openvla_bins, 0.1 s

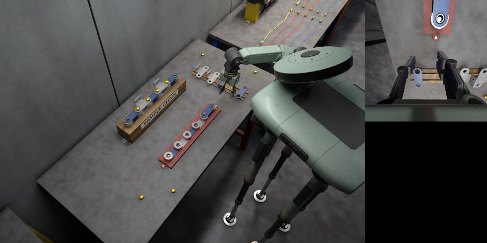R 236 -155 1529, 0 58 81, -80 -49 35, 50. Base. Camera 1259, 0 -58 -81

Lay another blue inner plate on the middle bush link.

142 120 136 127 128 126 106 128 128 128
